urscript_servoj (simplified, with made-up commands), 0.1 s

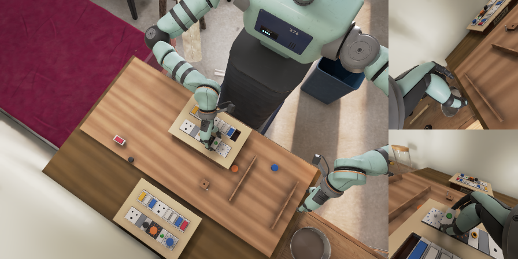R joints 61 40 -56 113 57 -77 114, 496 8 101, 0 53 -85, 100 0 0, 26, tips 12 12 104, 13 64 105, 5 38 53. L joints 69 92 -63 113 88 -64 65, 512 351 170, 0 0 -100, -100 1 0, 36, tips 13 -6 104, 13 -73 105, 5 -37 63. Torso joints 255. Base. Camera 708 57 1107, -20 -13 -97, -55 83 0
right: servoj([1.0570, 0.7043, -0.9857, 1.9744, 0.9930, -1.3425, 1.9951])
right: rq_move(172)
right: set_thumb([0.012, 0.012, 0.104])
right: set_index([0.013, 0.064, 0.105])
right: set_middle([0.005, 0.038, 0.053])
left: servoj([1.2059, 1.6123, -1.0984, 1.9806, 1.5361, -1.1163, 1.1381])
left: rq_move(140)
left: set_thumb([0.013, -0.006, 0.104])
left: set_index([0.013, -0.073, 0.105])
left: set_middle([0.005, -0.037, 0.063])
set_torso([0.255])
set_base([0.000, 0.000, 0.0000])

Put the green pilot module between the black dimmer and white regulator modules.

right: servoj([1.0483, 0.7008, -0.9888, 1.9733, 0.9799, -1.3416, 1.9993])
right: rq_move(221)
right: set_thumb([0.013, 0.025, 0.102])
right: set_index([0.014, 0.051, 0.103])
left: set_middle([0.005, -0.036, 0.063])
set_base([0.000, 0.000, 0.0001])
